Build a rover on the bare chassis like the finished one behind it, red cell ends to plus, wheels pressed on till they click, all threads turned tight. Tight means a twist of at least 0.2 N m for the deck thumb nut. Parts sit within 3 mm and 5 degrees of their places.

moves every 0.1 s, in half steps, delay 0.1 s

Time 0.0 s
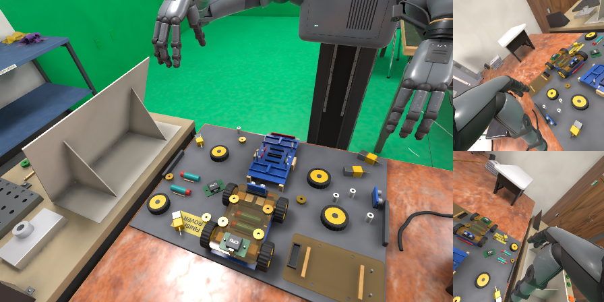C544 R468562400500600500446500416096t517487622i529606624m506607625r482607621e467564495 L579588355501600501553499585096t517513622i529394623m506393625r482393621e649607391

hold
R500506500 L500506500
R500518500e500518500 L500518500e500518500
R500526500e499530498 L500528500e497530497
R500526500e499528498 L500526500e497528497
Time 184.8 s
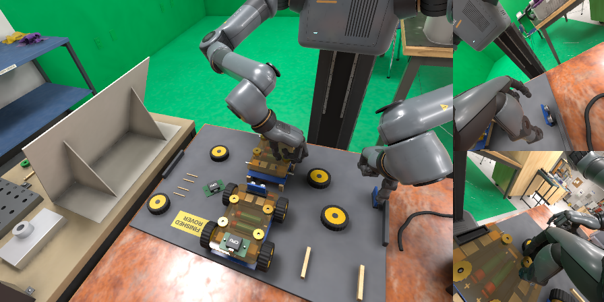C544 R525631372500600501598500481022t517526624i525564625m506565625r487540567e481585458 L574630344501600503484503401045t517496623i527412625m506456575r487460566e639566362

Rt500505500m500494500
Rt501504499i500494499m500498499
Rt502517495i499487497m500492496r500500498
Rt503525491i499483495m500488493r500500497
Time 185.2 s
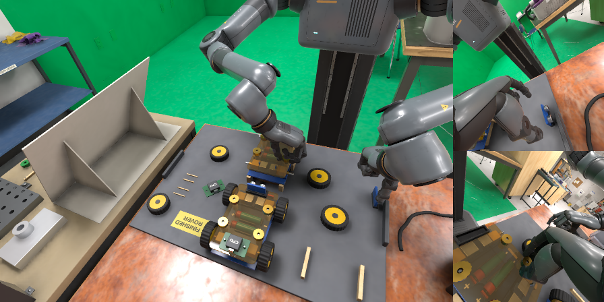C544 R525631372500600500598500481018t517528624i525564625m506561626r487540567e481585458 L574630344501600503484503401045t517496623i527412625m506456575r487460566e639566362

Rt503526490i499483494
Rt503526490m500488494r500500497
R500500500r500500497
hold
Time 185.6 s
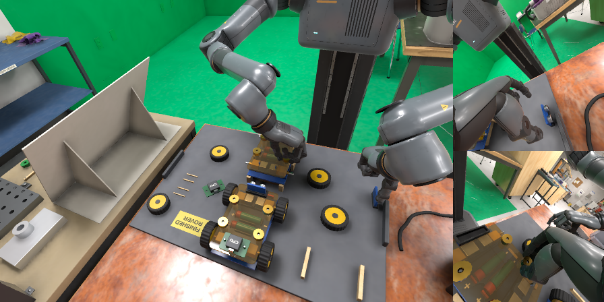C544 R525632372500600501598500481015t517530623i525562625m506560624r487540564e481585458 L574630344501600503484503401045t517496623i527412625m506456575r487460566e639566362

R498502501r500500497
hold
Rt504527489i499482493m500487493r500500497
Rt504530487i498481492m500485492
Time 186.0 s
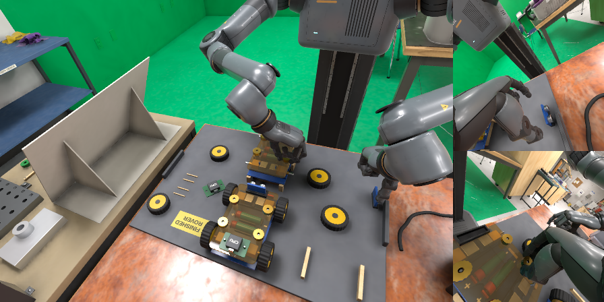C544 R525632372500600500598500481015t516530623i525562625m506560624r487540560e481585458 L574630344501600503484503401045t517496623i527412625m506456575r487460566e639566362

Rt505532486i498479492m500484492r500501498
R498502501500504500500
R498502501500516500500r500501499
R500502500500532500500r500501499
R500502500500546500500
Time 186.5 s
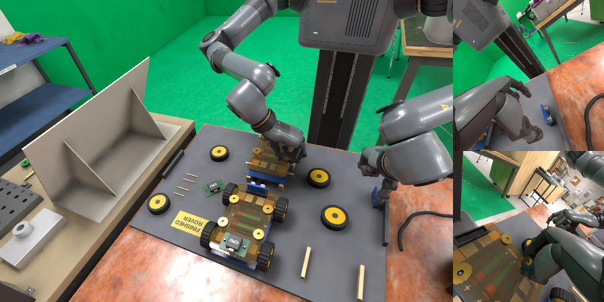C544 R525632372501600501597500476014t516531623i525562625m506560624r487541557e480585460 L574630344501600503484503401045t517496623i527412625m506456575r487460566e639566362

R500502500500552500500
R500502500500556500500
R498502501500556500500
R498502501500552500500
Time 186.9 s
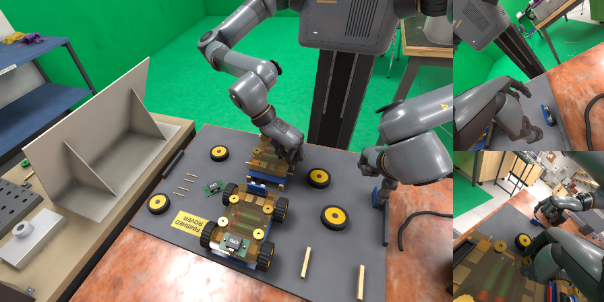C544 R525632372501600501582500443014t516530623i525561625m506560624r487542557e478587467 L574630344501600503484503401045t517496623i527412625m506456575r487460566e639566362

R500502500500548500500
R501502502498546501500
R501502502498546501500
R500502500500546500500
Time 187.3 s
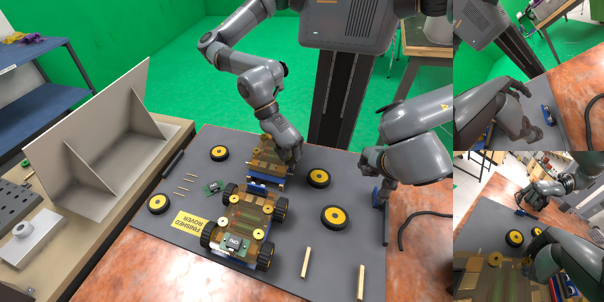C544 R525632372500600500557500418014t514530623i525561625m506561624r487542557e477590473 L574630344501600503484503401045t517496623i527412625m506456575r487460566e639566362

R500502500500548500500
R500502500501548502500t509533486i498481492r500501500
R500502500501546502500
R498502501500546500500
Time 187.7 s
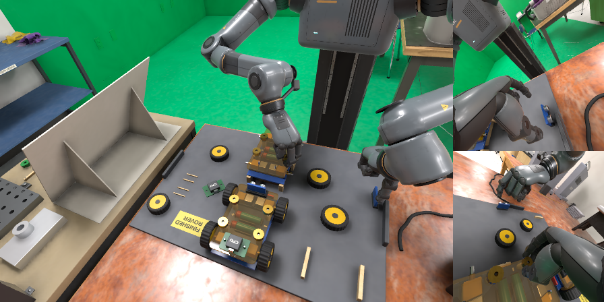C544 R525632372500600501526501404014t512530623i525561625m506561624r487542557e479595475 L574630344501600503484503401045t517496623i527412625m506456575r487460566e639566362

R500500503500546500500t512533486
R501500502500546500500
R501502502500546500500
R501500502500548500500
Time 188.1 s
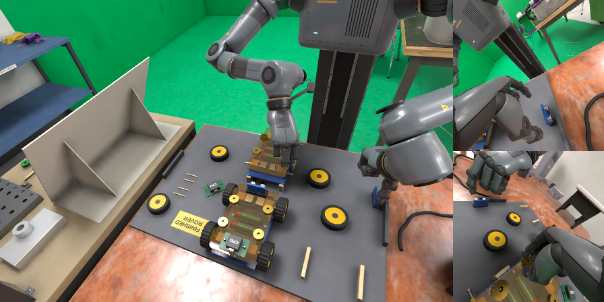C544 R525632372500600500493501400014t512530623i525561625m506561624r486543557e483600474 L574630344501600503484503401045t517496623i527412625m506456575r487460566e639566362

R501500502501544502500
R503500503501530502500t513533485
R504500502500520500500
R506500501500516500500t513533485i498479491m500488493
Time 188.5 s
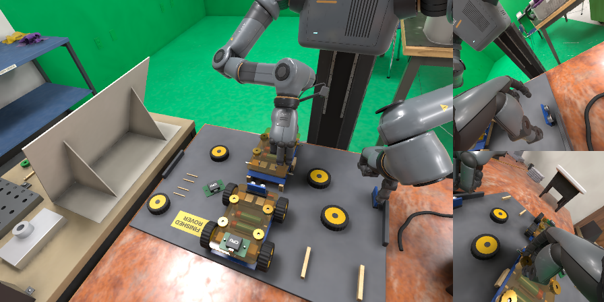C544 R524632372500600500465500406013t513531623i525562625m506558624r486543557e488604471 L574630344501600503484503401045t517496623i527412625m506456575r487460566e639566362

R506500501502516499500
R504500499502516499500
R504500499500516500500
R501500502500494500500
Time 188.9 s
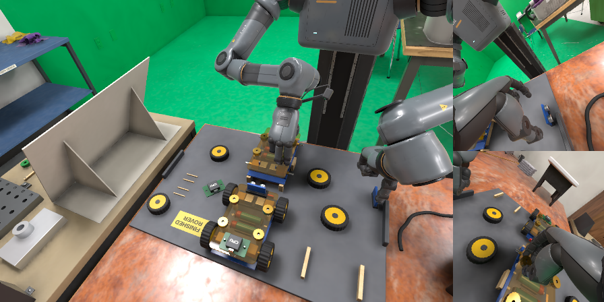C544 R524632372500600500455501411013t513531623i525562625m506558623r486543557e490605469 L574630344501600503484503401045t517496623i527412625m506456575r487460566e639566362

Rt515533485i498478491m500489495
hold
hold
hold
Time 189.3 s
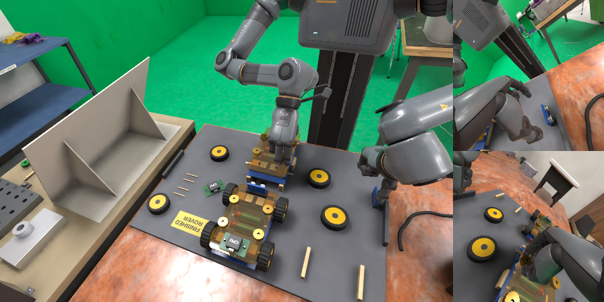C544 R524632372500600500458500409013t514531623i525563625m506557623r486543557e490605470 L574630344501600503484503401045t517496623i527412625m506456575r487460566e639566362

Rt508518495i499488496m500495498
Rt500501500i500499500m500499500
R504502499t500499500i500501500m500501500
Rt500499500i500502500m500501500
R503502500t501499500i500502500m500502500
R503500500t501498500i500503500m500503500
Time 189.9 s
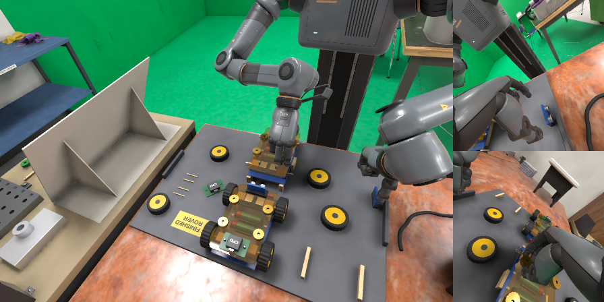C544 R524632372500600500457500410017t512528623i525565625m506559624r486543557e490605470 L574630344501600503484503401045t517496623i527412625m506456575r487460566e639566362

R498488501500494500500t503492500i501508499m500511500r500499504
R493474503500484500500t504487500i501514499m500519500r500498506
R476466512500460500500t503490500i501511499r500498507
R459466520500436500500t501495500i500505500m500508501r500499505
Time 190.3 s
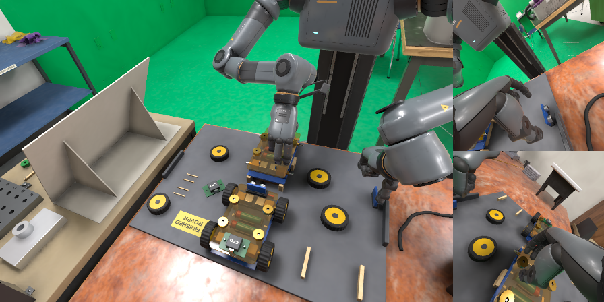C544 R523629373500600500466501406038t516519623i526575625m506573624r487541561e488604471 L574630344501600503484503401045t517496623i527412625m506456575r487460566e639566362

R446472525500416500500m500501501r500499504
R443476528502406499500
R443482528502410499500i500499500m500499500
R448490524500424500500m500499500r500500501 L500500500
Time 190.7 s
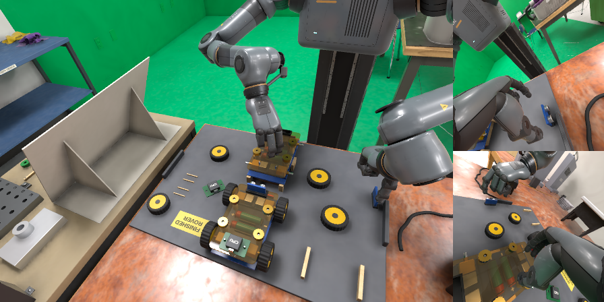C544 R512623378500600501527501404044t516517623i526577625m506577625r487540566e477593482 L574630344501600503484503401045t517496623i527412625m506456575r487460566e639566362

R463504517499450498500
R479514509499474498500 L500500500
R491514505500490500500
hold
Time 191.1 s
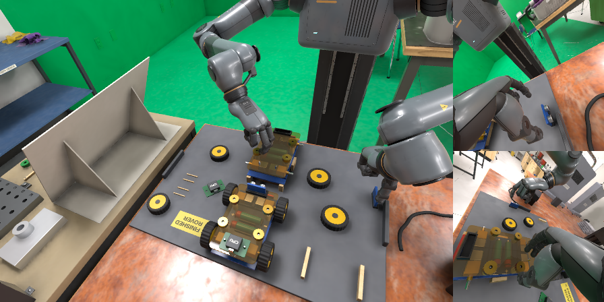C544 R505624381500600500556500417044t516517623i526577625m506576625r487540567e473586486 L574630344501600503484503401045t517496623i527412625m506456575r487460566e639566362

R500500500
hold
R500500500t501503500i500498500m500497500
R500508500t501505500i500495500m500495500
R500516500m500495500
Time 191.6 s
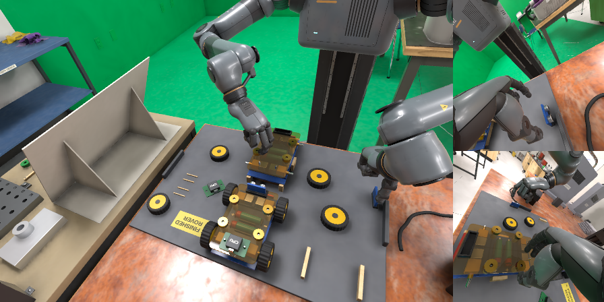C544 R505625381500600500556500417041t517518623i526576625m506575625r487540567e473586486 L574630344501600503484503401045t517496623i527412625m506456575r487460566e639566362

R500524500500498500500t500504500i500495500m500495500
R498528501t500503500i500495500m500495500
R498524501t500503500m500495500
R500518500t500503500i500495500m500495500
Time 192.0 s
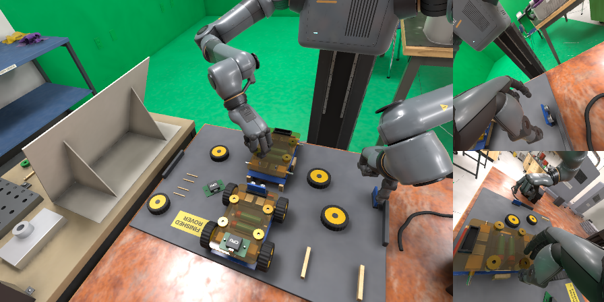C544 R505630381500600501557500418030t517522623i526569625m506568625r487540567e473588486 L574630344501600503484503401045t517496623i527412625m506456575r487460566e639566362

Rt500503500i500495500m500495500
Rt500503500i500495500m500495500
Rt500503500i500495500m500495500
Rt500504500i500497500m500495500
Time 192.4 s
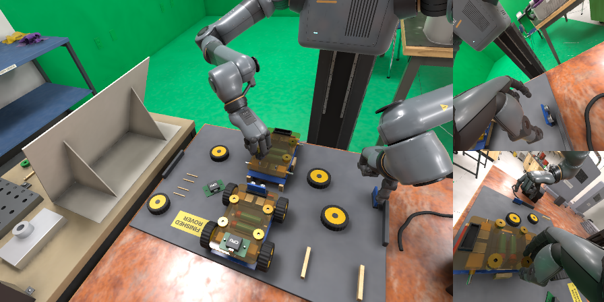C544 R505631381500600501557500418022t517526623i525564625m506563625r487540567e474589487 L574630344501600503484503401045t517496623i527412625m506456575r487460566e639566362

Ri500501500m500500499
Rt500505499i500496499m500496498
Rt501518495i499489497m500490496r500501498
R498500501t503529489i499482494m500484493r500500497
Rt504533486i498481492m500482491
R498500501500508500500t505533486i498481492m500482491r500500497
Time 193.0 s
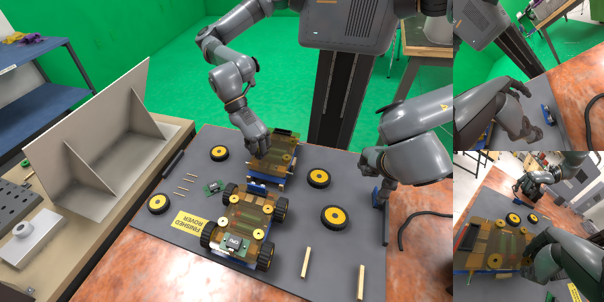C544 R505631381500600500557500418016t516529623i525562625m506560625r487541565e474589487 L574630344501600503484503401045t517496623i527412625m506456575r487460566e639566362

R498500501500520500500r500500497
R500498500500534500500r500500497
R500500500500548500500r500500497
R501500502500554500500
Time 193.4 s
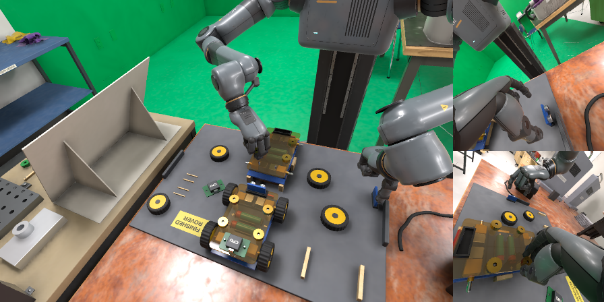C544 R505632381500600501545501411015t517530623i525562624m506559624r487540561e474590488 L574630344501600503484503401045t517496623i527412625m506456575r487460566e639566362

R501500502500556500500m500483492r500501497
R503500500500554500500
R503500500500548500500
R503500500500546500500r500501499
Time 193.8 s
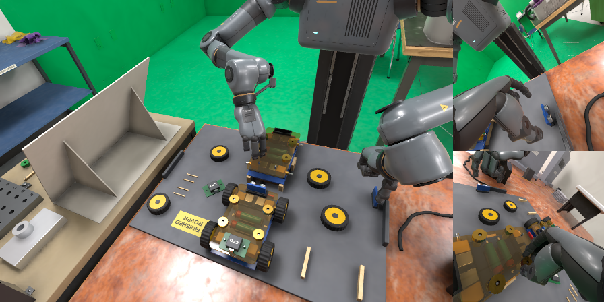C544 R505632381500600501506501400015t517530623i525562624m506560625r487541558e477595490 L574630344501600503484503401045t517496623i527412625m506456575r487460566e639566362

R503500500500546500500
R503500500500546500500
R503500500500544500500
R503500500501544502500
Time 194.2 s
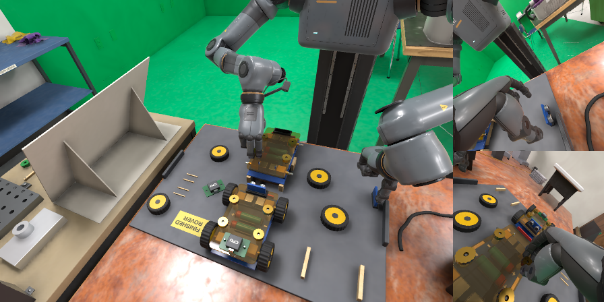C544 R505632381500600500472500404015t516530623i525562624m506560625r487542557e481601488 L574630344501600503484503401045t517496623i527412625m506456575r487460566e639566362

R503500500503544500500e517516471
R503500500502546499500
R503500500500546500500
R503500500500546500500t508533486m500482491r500501499
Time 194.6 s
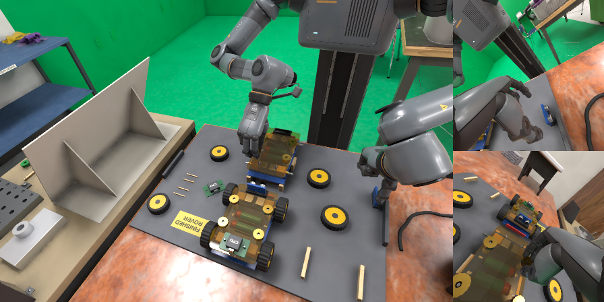C544 R505632381500600501442501418015t515530623i525561624m506560625r487542557e486605482 L574630344501600503484503401045t517496623i527412625m506456575r487460566e639566362

R503500500502546499500
R503500500503538500500
R503500500501526502500
R503500500500518500500
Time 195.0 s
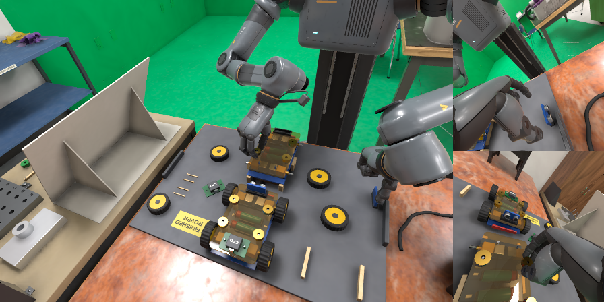C544 R505632381500600500419500441015t514530623i525561624m506561625r486543556e491609476 L574630344501600503484503401045t517496623i527412625m506456575r487460566e639566362

R503500500502516499500t511533486m500481490
R503500500502516499500
R503500500502516499500
R501500502502516499500
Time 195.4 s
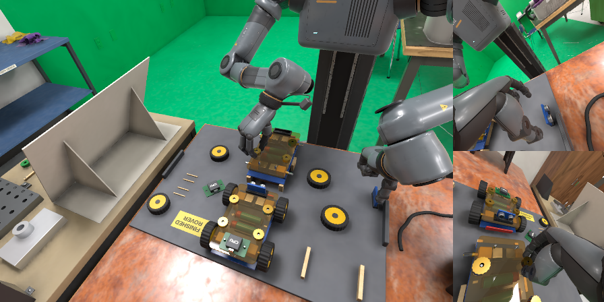C544 R505632381500600500413500451015t514530623i525561624m506561625r486543556e494610473 L574630344501600503484503401045t517496623i527412625m506456575r487460566e639566362

R501500502500500500500
hold
Rt503532486i499485494m500480490
R501498502
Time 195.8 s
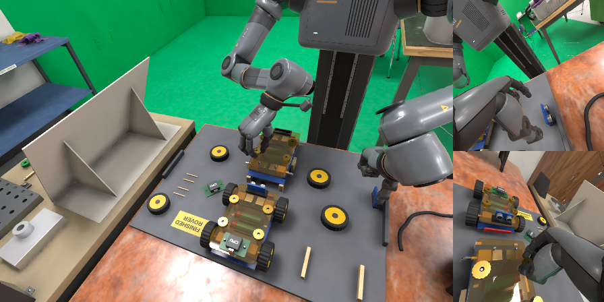C544 R505632380500600500411500454013t521531623i525559624m506561625r486543556e495611472 L574630343501600503484503401045t517496623i527412625m506456575r487460566e639566362

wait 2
Rt502530487m500481490
R501500502t501515495i499493498m500490496
Rt500499500i500501500m500499500
Rm500501500
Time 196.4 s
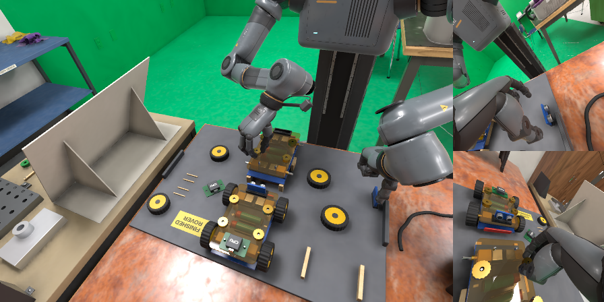C544 R505632380500600500411500454013t520531623i525559624m506561625r486543556e495611472 L574630344501600503484503401045t517496623i527412625m506456575r487460566e639566362

Rt500499500i500501500m500501500
R501502502t500499500i500502500m500502500
R501498502t500497500i500503500m500503500
R501484502t498491500i501510500m500510499r500498504
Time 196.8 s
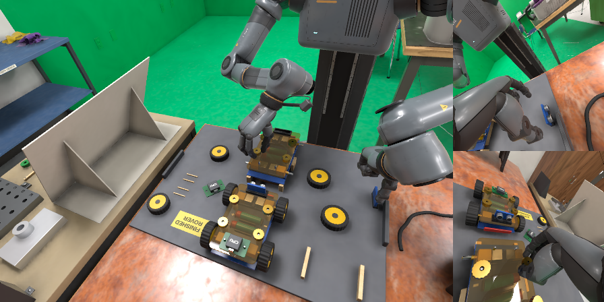C544 R505632381500600500411500454019t520528623i525563624m506564626r486543556e495611472 L574630344501600503484503401045t517496623i527412625m506456575r487460566e639566362

R500470500500496500500t498488500i501516500m500514499r500499505
R500470500500472500500t497491500i501511500m500510499r500499505
R498478501500446500500r500499506
R497486503500424500500e453472556
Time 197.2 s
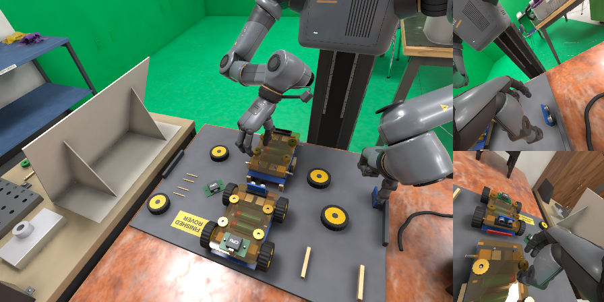C544 R505627380500600500419500442043t518517623i526576624m506577625r487542561e493609472 L574630344501600503484503401045t517496623i527412625m506456575r487460566e639566362

R498492504500410500500t499500500r500499504e447464565
R500496503500404500500
R501496502500400500500
R498494501500400497500r500500501
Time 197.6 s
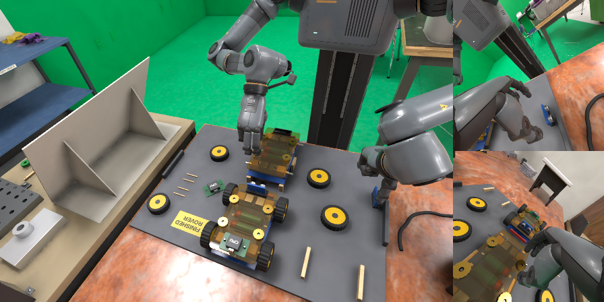C544 R505625381500600501472501404043t517517623i526576624m506577624r487540566e483602484 L574630344501600503484503401045t517496623i527412625m506456575r487460566e639566362

R498496501500404497500
R498496501499414498500
R498498501499426498500
R498500501499446498500
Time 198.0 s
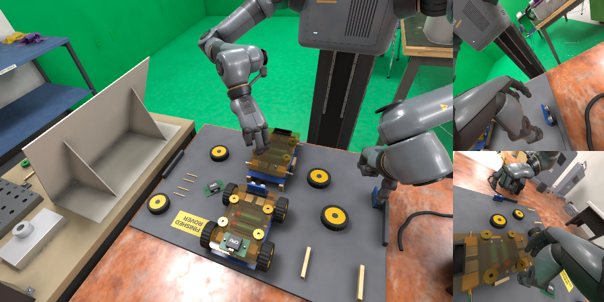C544 R505624381500600501538501408043t517517623i526576624m506577624r487540567e476593488 L574630344501600503484503401045t517496623i527412625m506456575r487460566e639566362

R498502501499468498500
R498502501500484500500
hold
hold
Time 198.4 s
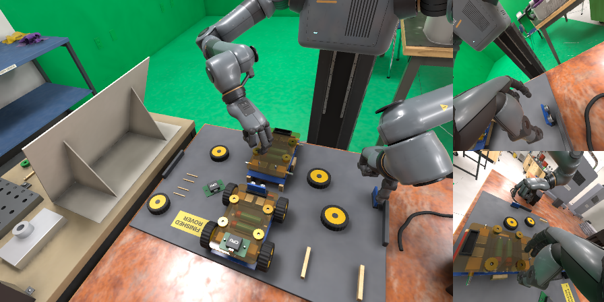C544 R505624382500600500558500418043t517517623i526576624m506577624r487540567e474590486 L574630344501600503484503401045t517496623i527412625m506456575r487460566e639566362

hold
R500506500t500505500i500496500m500495500
R500516500
R500526500i500496500m500495500
R500530500t500503500i500496500m500495500
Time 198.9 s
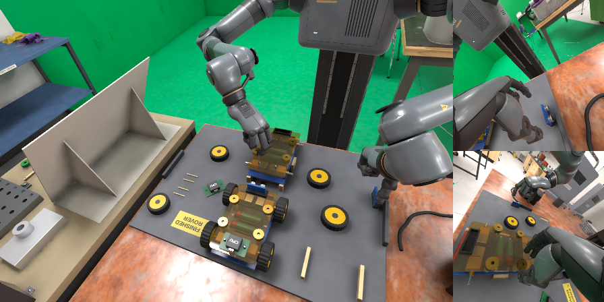C544 R505627382500600500557500418036t517521623i526573624m506573624r487540567e474590486 L574630344501600503484503401045t517496623i527412625m506456575r487460566e639566362

R501526502t500503500i500496500m500495500
R503516500t500503500i500496500m500495500
Rt500503500i500496500m500495500
R500502500t500504500i500496500m500495500
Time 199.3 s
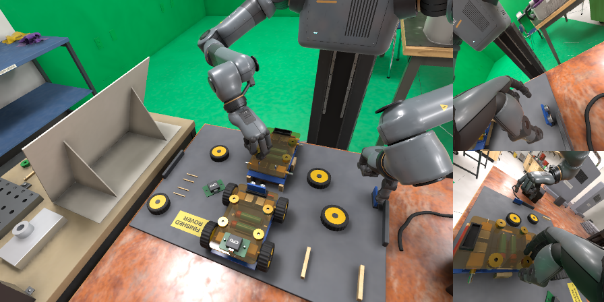C544 R505631382500600500557500418028t517524623i525569624m506567624r487540567e475592487 L574630344501600503484503401045t517496623i527412625m506456575r487460566e639566362

Ri500496500m500495500
Rt500504500i500496500m500495500
Rt500504500i500496500m500501500
Rt500504500i500496500m500501499
Rt500506499i500498499m500495498
